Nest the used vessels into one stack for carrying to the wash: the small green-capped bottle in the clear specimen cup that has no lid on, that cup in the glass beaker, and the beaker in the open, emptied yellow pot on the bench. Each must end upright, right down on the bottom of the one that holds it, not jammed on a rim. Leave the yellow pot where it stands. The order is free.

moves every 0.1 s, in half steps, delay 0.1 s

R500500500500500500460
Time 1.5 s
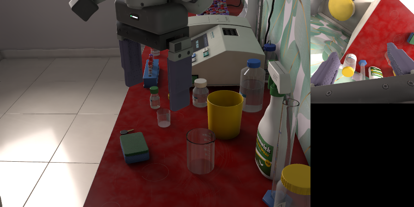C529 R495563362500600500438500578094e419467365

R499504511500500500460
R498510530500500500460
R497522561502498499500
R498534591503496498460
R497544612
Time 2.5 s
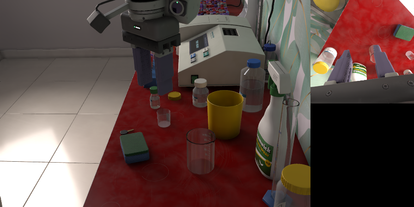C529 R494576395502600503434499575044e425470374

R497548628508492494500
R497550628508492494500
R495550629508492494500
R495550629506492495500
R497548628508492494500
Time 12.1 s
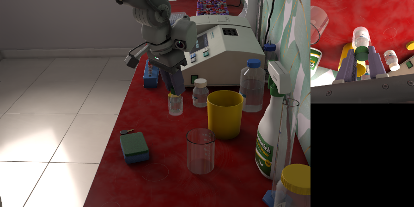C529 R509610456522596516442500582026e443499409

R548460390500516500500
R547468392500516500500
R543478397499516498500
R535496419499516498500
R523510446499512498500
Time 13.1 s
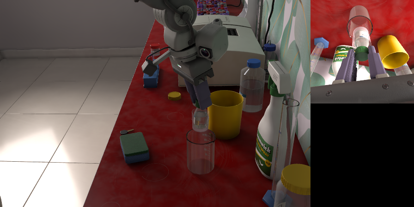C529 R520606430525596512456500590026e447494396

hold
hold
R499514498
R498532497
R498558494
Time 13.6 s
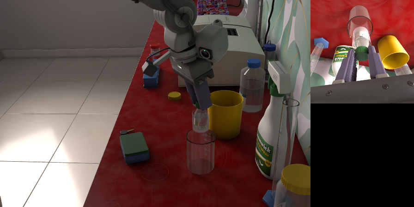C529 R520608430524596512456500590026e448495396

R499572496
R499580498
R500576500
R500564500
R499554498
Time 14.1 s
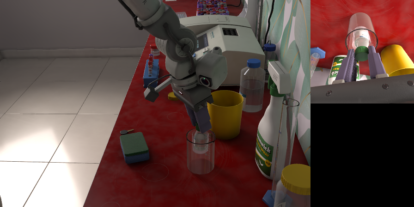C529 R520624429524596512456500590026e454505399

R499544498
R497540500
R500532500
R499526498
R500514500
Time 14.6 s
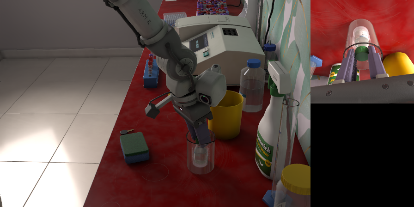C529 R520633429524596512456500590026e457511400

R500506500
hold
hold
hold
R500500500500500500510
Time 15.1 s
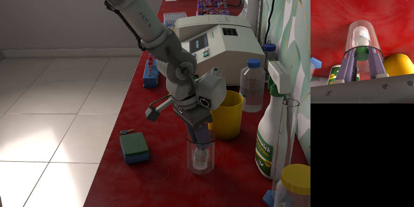C529 R520633429525596512456500590026e457511400

R500500500500500500505
hold
hold
hold
hold
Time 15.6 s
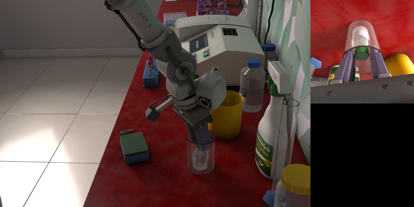C529 R520634429525596512456500590031e457511400

R499498498
R499490498
R500480500
R500474500
R498472501
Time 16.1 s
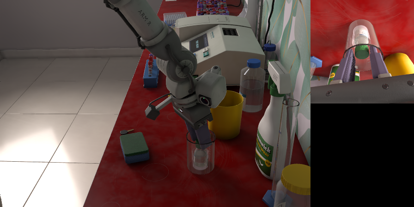C529 R520631429525596512456500590031e456509400

R500480500
R501488502
R503494500
hold
hold
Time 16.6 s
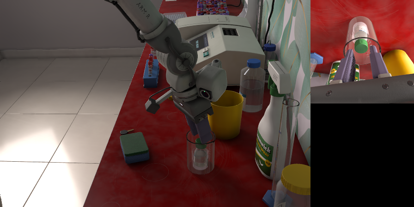C529 R520628429525596512456500590031e456508399

R500498500500500500481
hold
hold
hold
hold
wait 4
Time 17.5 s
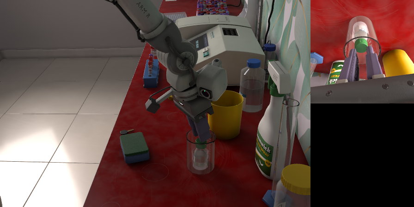C529 R520628429524596512456500590012e456508399

hold
R500500500
R504504502
R508508504
R507516505
R504524502
R500530500
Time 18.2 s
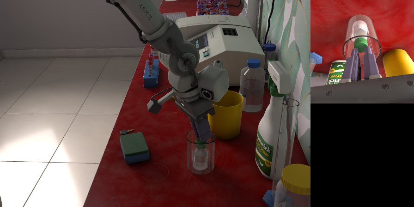C529 R521630430524596512456500590012e457510400

R500534500
R500534500
R500534500
hold
hold
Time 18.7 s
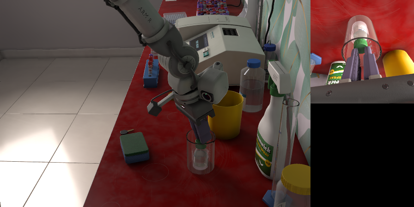C529 R521630430525596512456500590012e457510400

R503522500
R503506500498500501513
R503484500
R500462503500500497500
R487450516502500493500
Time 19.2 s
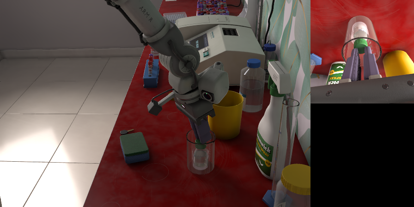C529 R522630430524596512456500590022e456509400

R474456528505500491500
R469476535504500492500
R474492531503500495500
R481498521
R490500510502500499500
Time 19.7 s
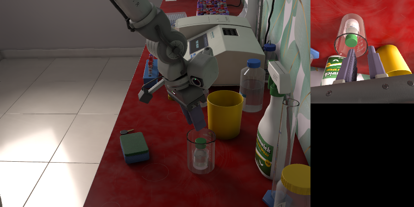C529 R517623435529595514456500590025e451503403

hold
R500500500
hold
R500502500
R500512500
R501524502
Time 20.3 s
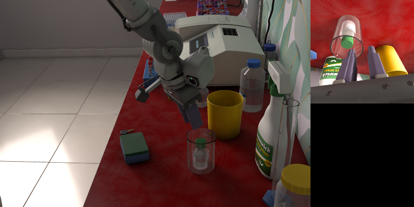C529 R516623436529594515456500590025e450503403

R501532502
R500534500
R500524500
hold
hold
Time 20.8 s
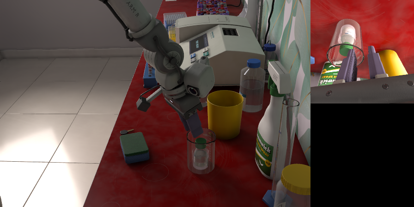C529 R516630437529595514456500590025e453507405

R500498500500500500475
hold
hold
hold
hold
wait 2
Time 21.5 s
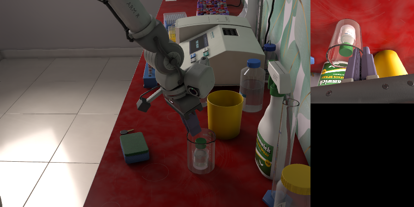C529 R516629437529595514456500590006e453507405

hold
hold
hold
R500480500
R501458502500498500500
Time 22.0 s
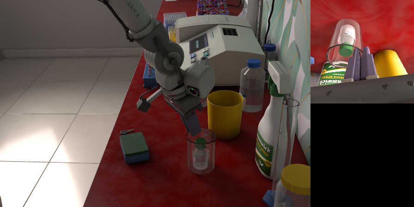C529 R516629437529595515456500590006e452507404

R505424509500492500500
R509398518500486500500
R520386535500480500500
R530386550500476500500
R539398569500476500500
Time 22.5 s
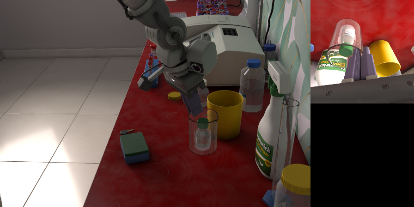C529 R519611441528595517448500586006e448498400

R549410581499476498500
R554426590499476498500
R553442593502478499500
R544472575502480499500
R531498555503484498500
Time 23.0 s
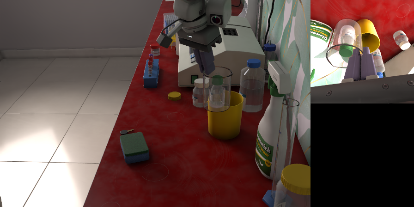C529 R528595457524595520435500576006e450502403

R517510528
R507508512502494499500
hold
hold
hold
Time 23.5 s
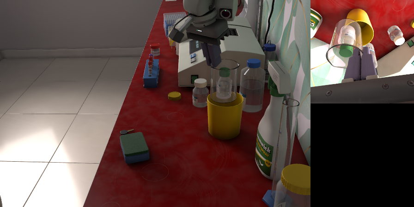C529 R532596464523595523429500571006e454510405

hold
hold
hold
R497498500
hold
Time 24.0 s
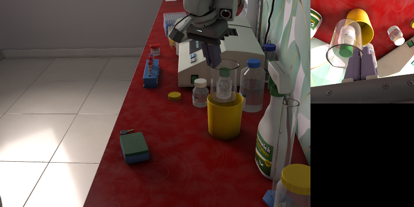C529 R532596464523595523429500571006e454510405

hold
hold
R506500518
R514504537
R519516554
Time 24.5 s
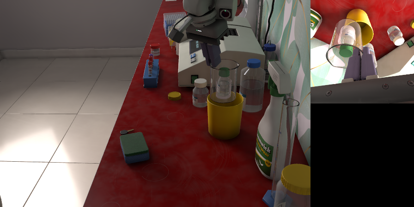C529 R532596465523595523429500571006e454512407

R521532555
R517548540
R510562523
R507580505
R505592496
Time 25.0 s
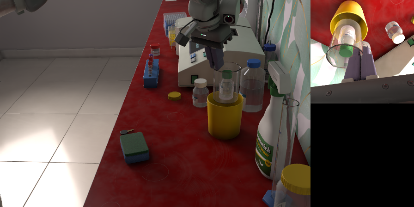C529 R536603474522595523429500571006e456526412

R505590496
R502578499
R500566500
R499558498
R499546498
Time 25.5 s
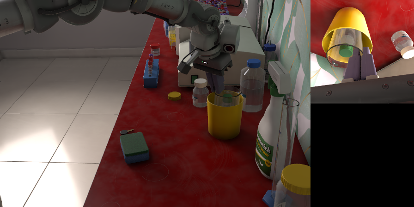C529 R537623474523595523429500571006e459539414

R499532498
R499516498
hold
hold
R500500500499500498510
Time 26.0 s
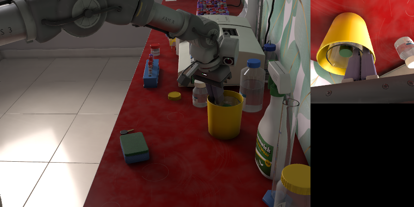C529 R536628474523595523429500571006e459542414

R500500500499500498504
hold
hold
hold
hold
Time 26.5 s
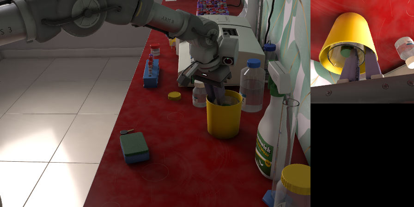C529 R537629474523595523429500571015e459542414

hold
hold
hold
R499482498
R499462498
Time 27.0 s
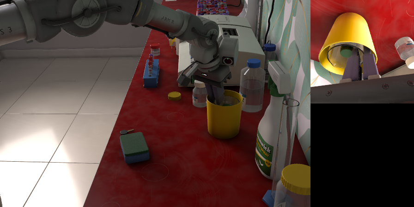C529 R537629474523595523429500571010e459541414

R499438498
R498422497500500500540
R486408486500500500540
R469398471502500499540
R452400452502500499540
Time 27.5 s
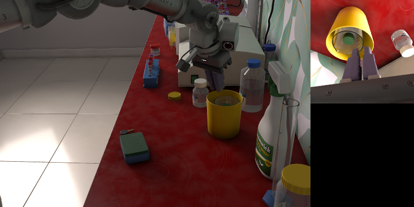C529 R536616473524594523429501571018e458531413

R441412442503500500531
R444436445
R455456459
R473476475498500501500
hold
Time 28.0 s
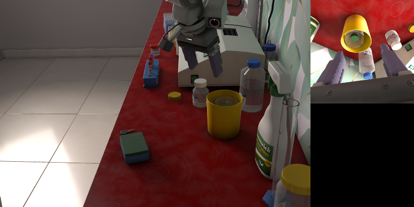C529 R526599463525594525430500571070e451504404

hold
hold
hold
hold
hold
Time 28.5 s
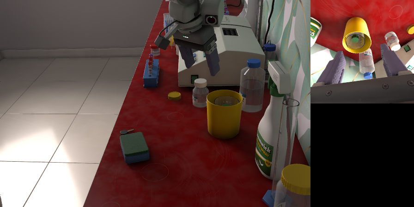C529 R524598461524594524429500571070e450502404

hold
hold
hold
hold
hold
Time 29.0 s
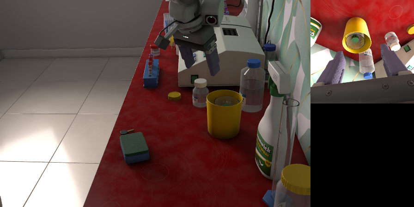C529 R524598461524594524429500571070e450502404

done
